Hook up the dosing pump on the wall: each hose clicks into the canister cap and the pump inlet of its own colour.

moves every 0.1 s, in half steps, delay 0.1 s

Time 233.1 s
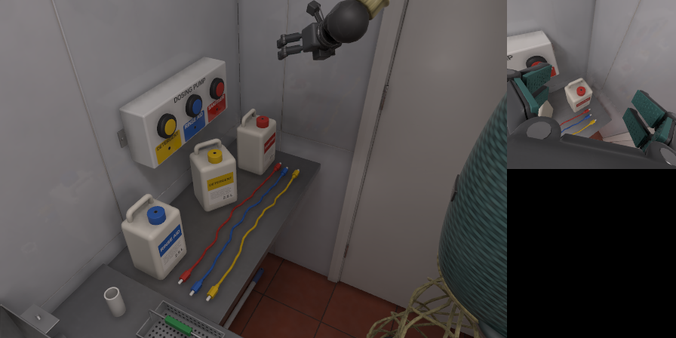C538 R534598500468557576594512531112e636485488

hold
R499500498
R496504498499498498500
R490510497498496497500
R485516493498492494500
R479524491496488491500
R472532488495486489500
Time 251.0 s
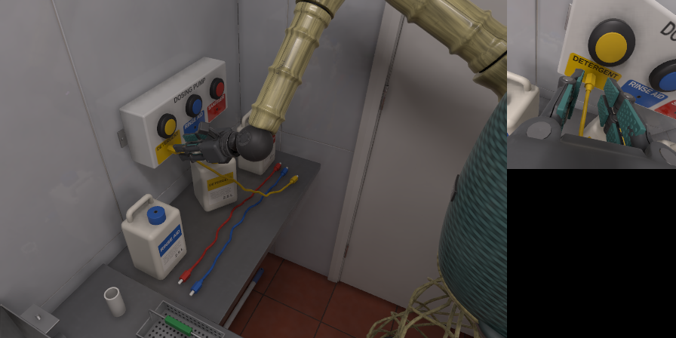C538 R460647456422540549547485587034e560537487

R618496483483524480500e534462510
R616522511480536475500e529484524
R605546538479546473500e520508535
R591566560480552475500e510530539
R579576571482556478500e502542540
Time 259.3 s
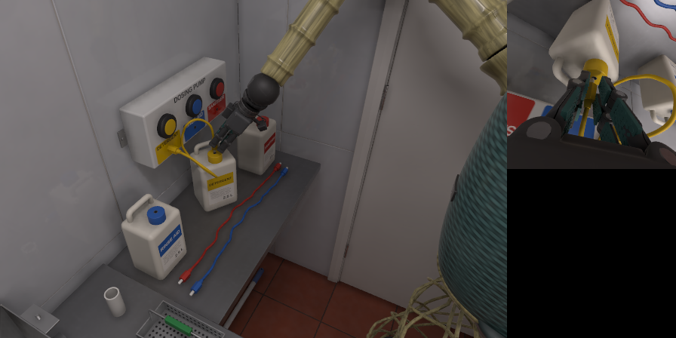C538 R476663485444582512479499402017e585527507

R500514497
R500524497e488512501
R499534498497498495500e479510491
R499544498496498491500
R499552498496500488500
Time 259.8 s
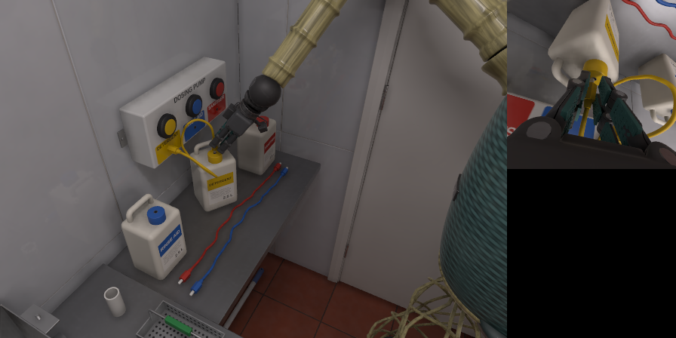C538 R477664485443581512478499402017e585529509

R502558499
R502556499
R503550500
R502534499496498491500
R502520499497498495500
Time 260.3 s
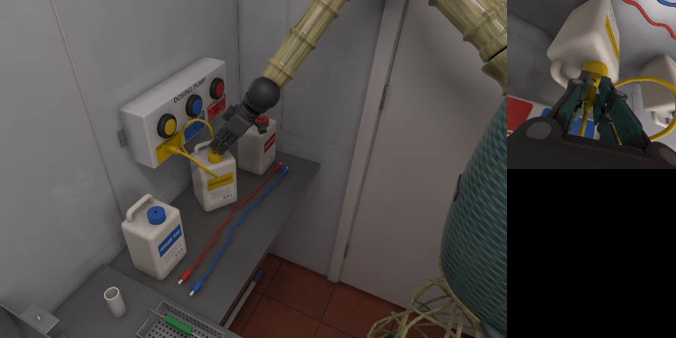C538 R476665485443581512478499402017e584530509

R502516499
hold
hold
R500500497
R502484499
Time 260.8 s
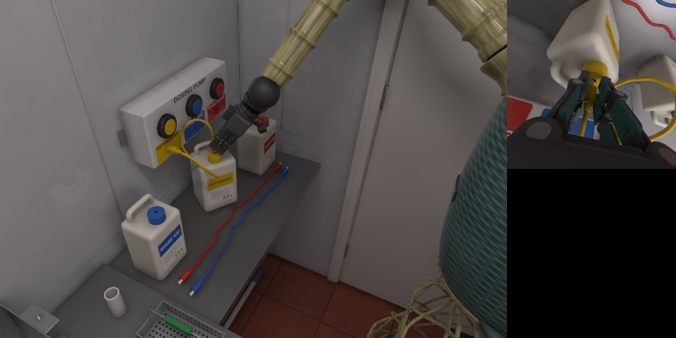C538 R476665485443582512479499402017e585530509

R501468502
R502462499
R502476499
hold
hold
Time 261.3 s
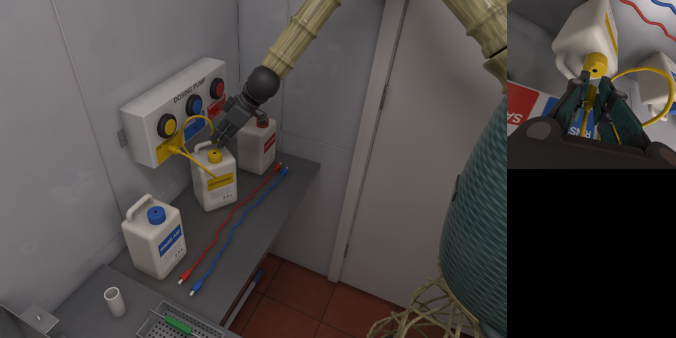C538 R477658485445583511479499402017e586522504

hold
hold
R499520496500500507500
R498538494501500512500e513576571
R499532498500500510500e512562555
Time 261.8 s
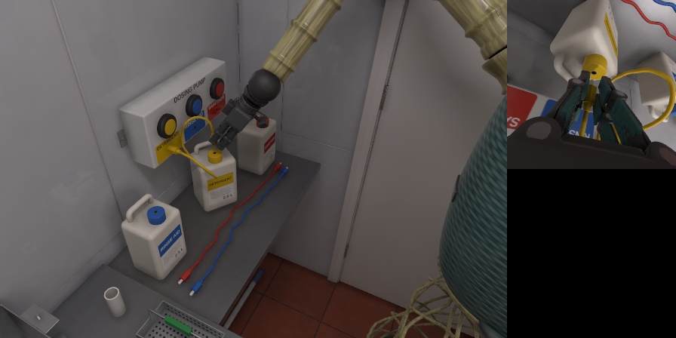C538 R477661484443581511479498402017e586525507

R500510500499500506500e509524523
hold
hold
hold
hold
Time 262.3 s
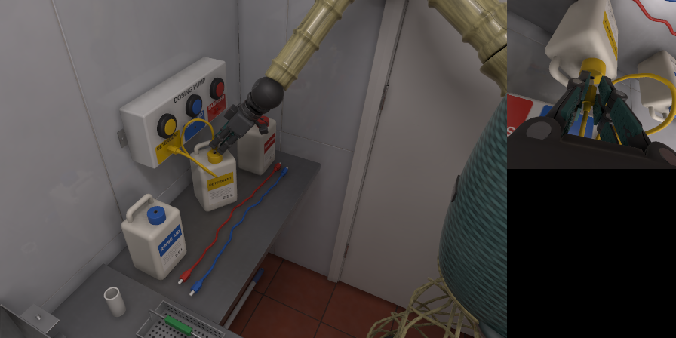C538 R477664484440579511479497402017e588533514

R501502502
R500500500
hold
hold
R500502500
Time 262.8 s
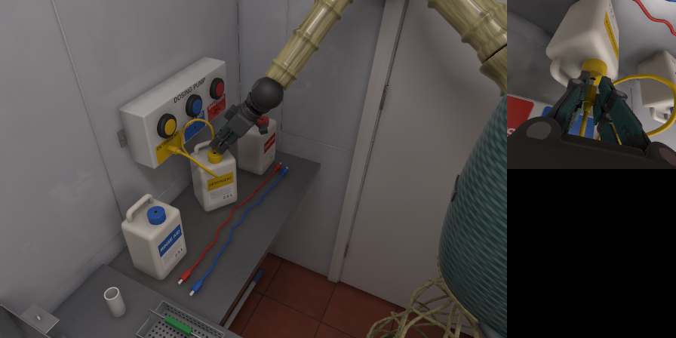C538 R476664485440579511479497402017e588533514

hold
hold
R500500497
R502502496
R500506497
R499510498
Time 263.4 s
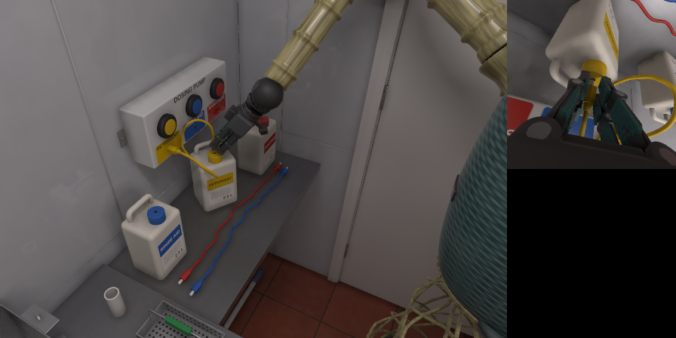C538 R477665484440579511479497402017e588533514

R500516500
R502518499
R500522500499500498500
R500520500
R500516500499500496500
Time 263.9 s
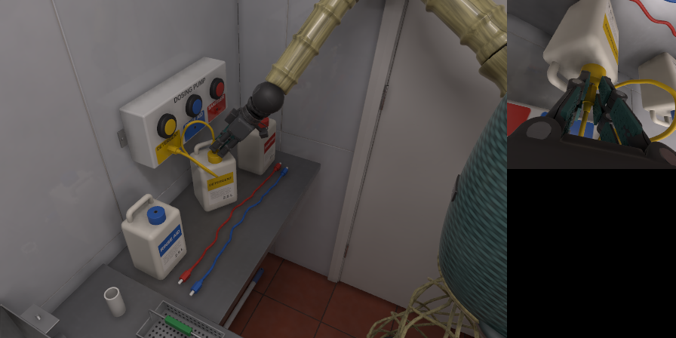C538 R477667484439578511479497402017e588537516

R500512500
R500506500
R500502500499500498500
hold
hold
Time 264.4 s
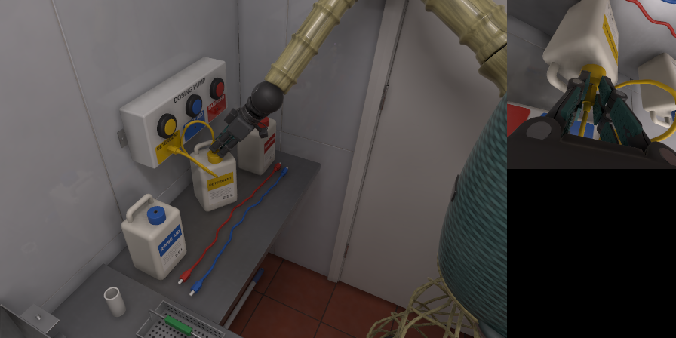C538 R477667484440579511478497402017e587536516

R500502500500498500511
hold
hold
hold
R502498499500500497500
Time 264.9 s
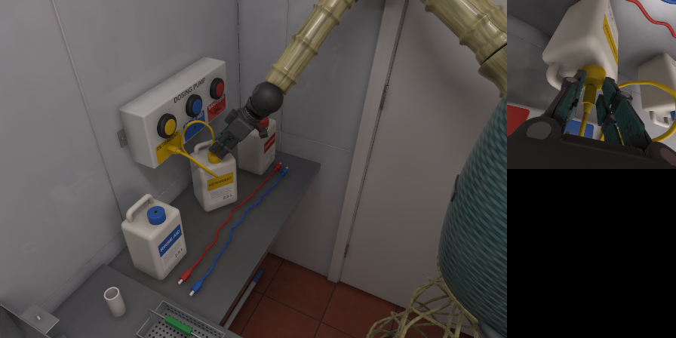C538 R476667484439579511479497402028e587537516

R500494497503500493500
R498488497503500490500
R498490497503500493500
hold
hold
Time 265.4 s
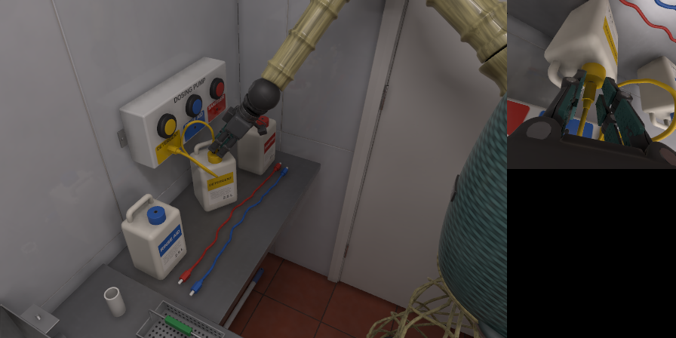C538 R476666484443582512479500402028e584530509

hold
R500500500502500499472
hold
hold
hold
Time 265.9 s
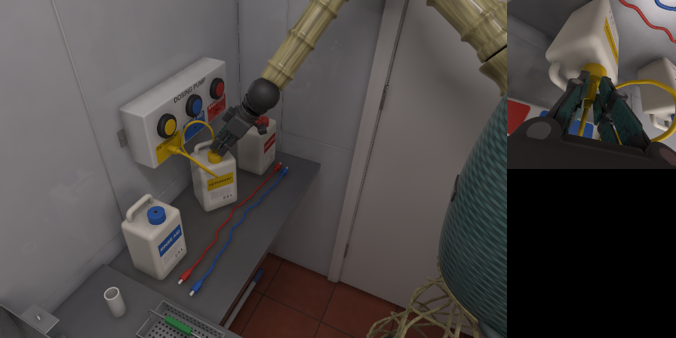C538 R476666484444582513479501402018e584530508

R500506497499500498500
R500520497498500497500
R502530499499494496500
R501538502497484492500
R502540503496476491500e476492473
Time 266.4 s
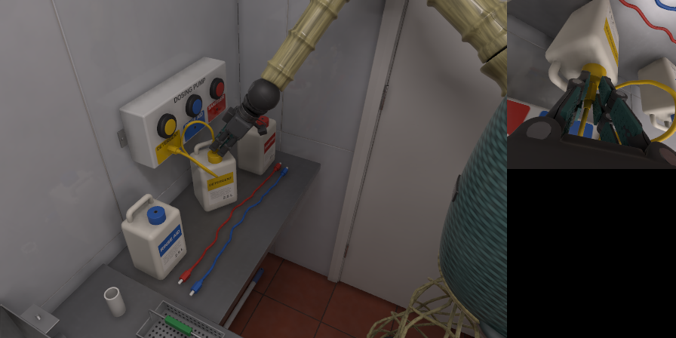C538 R477666484443582512480501402017e584531509

R502536503499468491500
R502534503500464490500
R502536503501462492500
R501524502501470494500
R502506499500484497500
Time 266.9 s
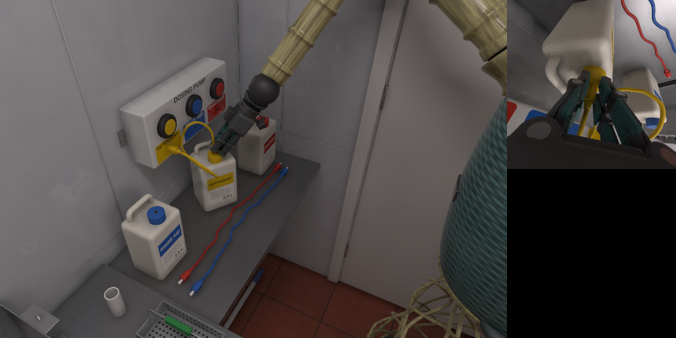C538 R476667486443582495508500400017e583528506

R500496497502494499500
hold
R502494496
hold
hold
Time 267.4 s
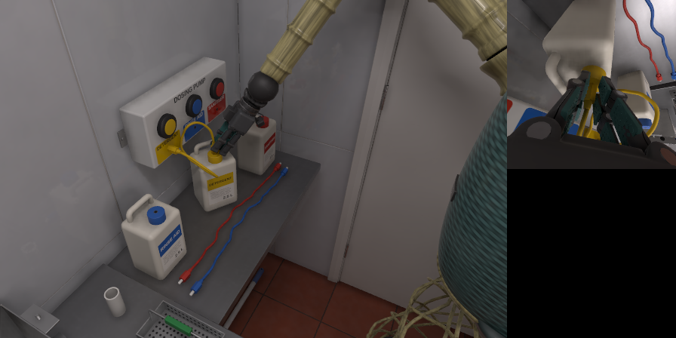C538 R476667486444582492515500401017e583526504

R502496496501500502517
hold
hold
hold
R506490501
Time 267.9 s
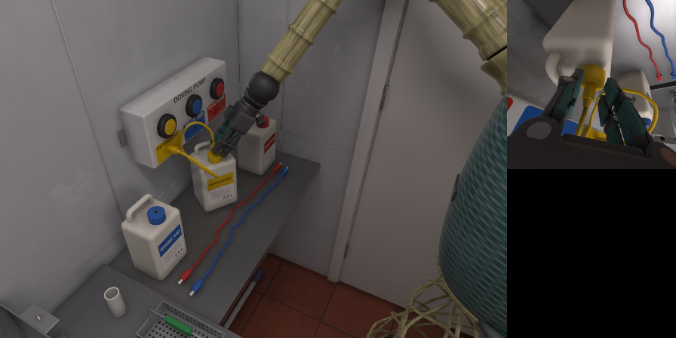C538 R477666486443582492515501401034e584526505

R520472503
R531466503510500500500
R539476500527500500500e527476500
R546500499542502497500e512490499
R552518500552506498500e489502491
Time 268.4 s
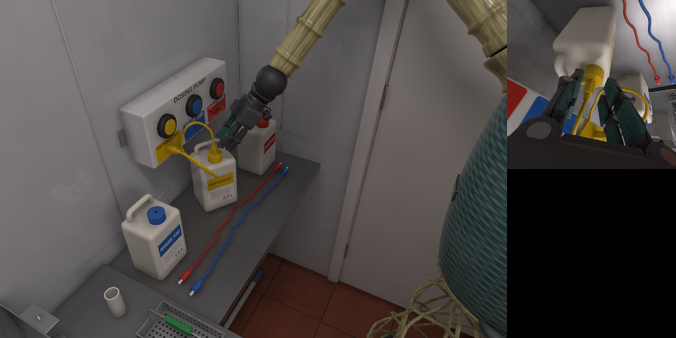C538 R483661486443582499515510402034e589521505

R559534497555512495500e455506468
R568542496559518493500
R569548498556522490500
R567550502548526485500
R567554509542532480500
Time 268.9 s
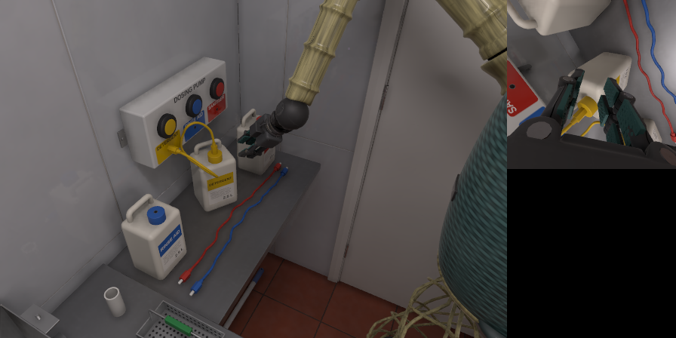C538 R499670487450574545506555417034e576522494

R572560515536540472500
R571562521527542462500e417558424
R567560526517540451500e442560463
R559556532504532443500e466558500
R545550537491522438500e485556530
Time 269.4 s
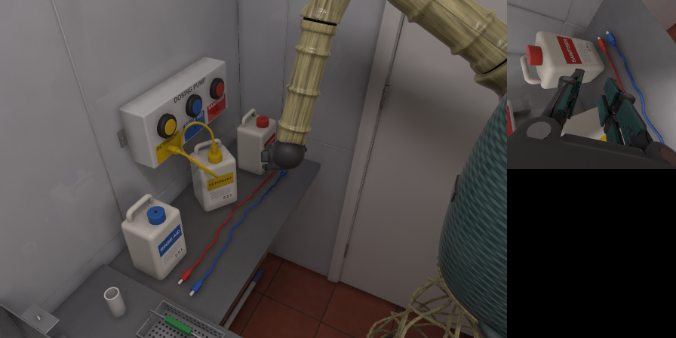C538 R518685492491565576502576435034e554534474

R533542540484510435500e496554547
R523536540482498437500e497556548
R516530540482488437500e495554538
R510526542485480437500e488556525
R507524541487474440500e484556512
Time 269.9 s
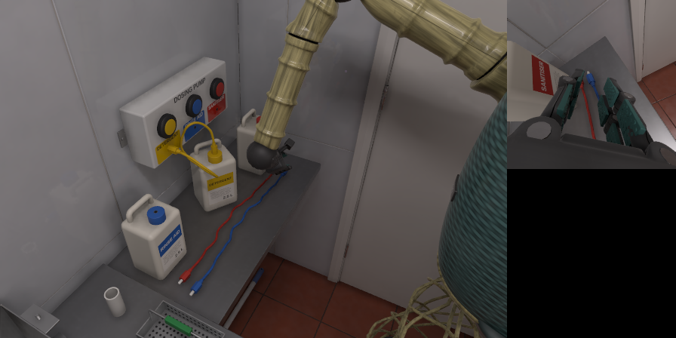C538 R526695502534565568539556427034e552548483

R503524539490470441500e477558499
R502528538494466443500e472562488
R503534539498464445500e469564480
R505538535500466451500e469566477
R505540528501472460500
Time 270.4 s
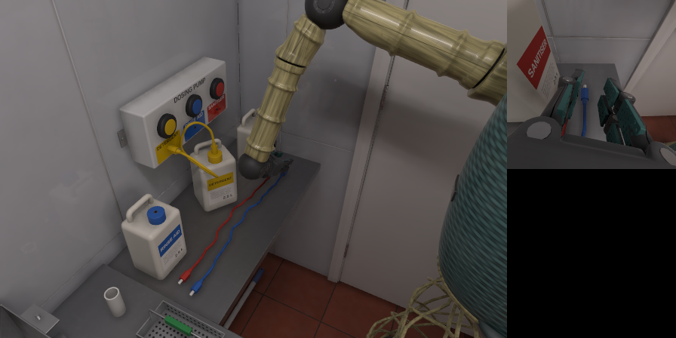C538 R527703513546547575579517441034e546565483

R505532518502480474500
R503516508502490489500
hold
hold
hold
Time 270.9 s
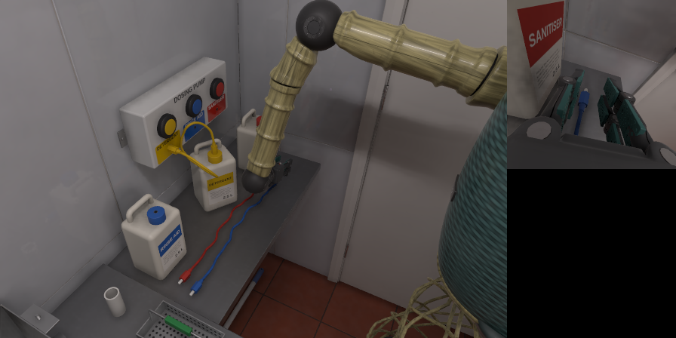C538 R528709518544537582588500453034e542574480

hold
R500498497
R500496497
hold
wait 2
R505522507500502500500
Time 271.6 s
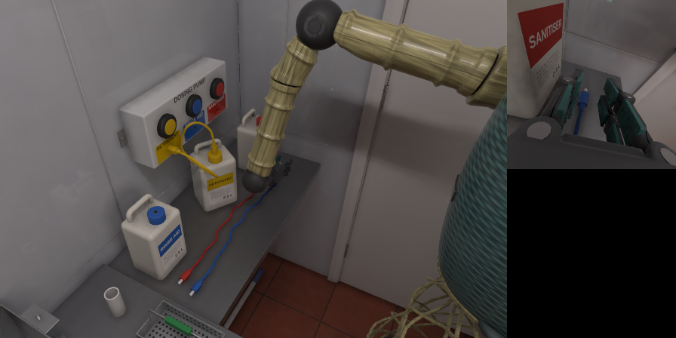C538 R528709517543537582588500453034e542574479

R509544513e499542513
R512550516500502500500
R510540515
R506522508
hold
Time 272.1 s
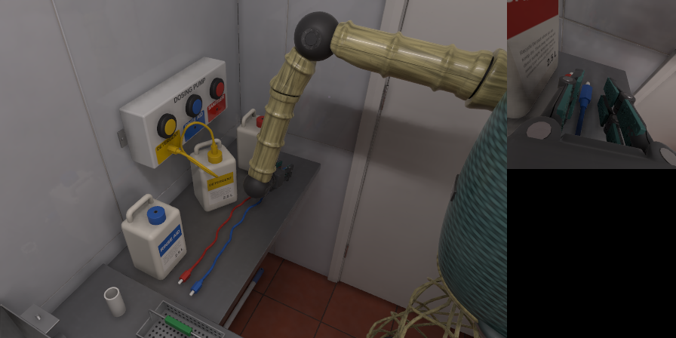C538 R530718521545537581588500452034e541582481

hold
R500500500500500500466
hold
hold
hold
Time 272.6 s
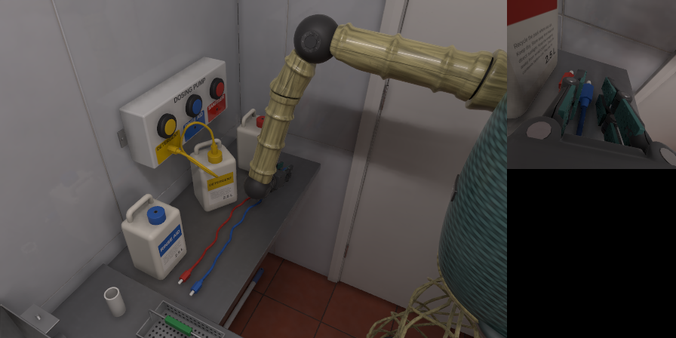C538 R531719521545537581588500452018e541583481

hold
hold
R497466492496496498500
R491428484492490496500e510424498
R479400471488484494500e517394493
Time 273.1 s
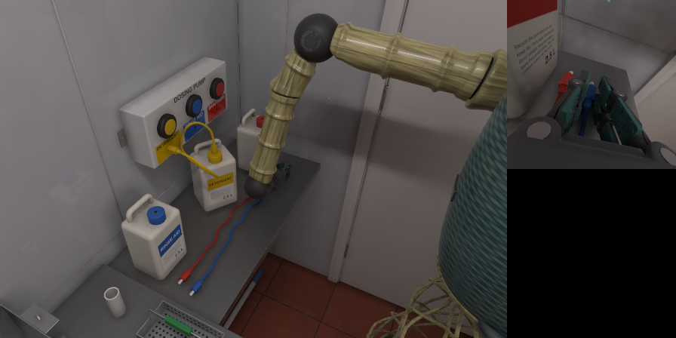C538 R530717520544538582588499453017e541580481

R468390459486478490500e521384485
R454390452483474490500e525384480
R444394449481470491500e529390479
R435400450481466494500e534396479
R429402455482462495500e537402479
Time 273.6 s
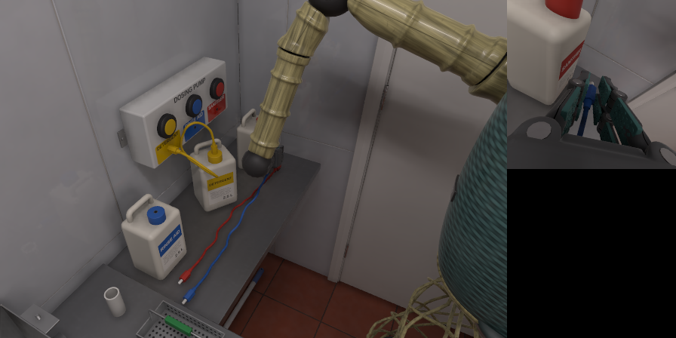C538 R521689509529547583596487475017e547551477

R421406460487458499500e538410481
R414410465492452503500e539416480
R409416468497442507500e537426476
R408422474503436508500e535434477
R413434481509434509500e530448484
